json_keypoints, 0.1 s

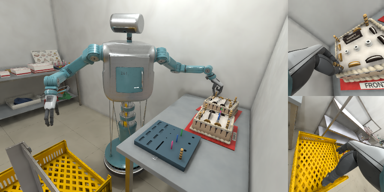R 325 -465 34, 0 0 -100, 100 0 0, 96, tips 15 -12 123, 21 106 124, 4 106 125. L 134 755 86, 0 0 -100, -54 -84 0, 3, tips 15 -35 124, 16 -60 125, 7 -45 63. Base. Camera 1135 -107 506, -90 20 -38, 19 98 5
{"right": {"points": [324.8, -465.3, 154.3, 266.8, -465.4, 34.3, 382.8, -465.4, 34.3], "thumb": [15.0, -12.0, 123.1], "index": [21.2, 105.6, 124.3], "middle": [4.0, 106.3, 125.3]}, "left": {"points": [133.6, 754.8, 206.0, 127.5, 745.1, 86.0, 139.7, 764.3, 86.0], "thumb": [15.4, -34.9, 124.5], "index": [15.7, -60.1, 125.2], "middle": [6.9, -45.1, 62.7]}, "base": [0.0, 0.0, 0.000]}

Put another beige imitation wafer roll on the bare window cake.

{"right": {"points": [324.8, -465.2, 154.4, 266.8, -465.3, 34.4, 382.8, -465.3, 34.3]}, "left": {"points": [132.7, 755.2, 211.0, 125.9, 744.4, 91.0, 139.4, 765.7, 91.0], "thumb": [15.5, -33.5, 124.5], "index": [15.6, -61.5, 125.3], "middle": [6.8, -44.6, 63.3]}}
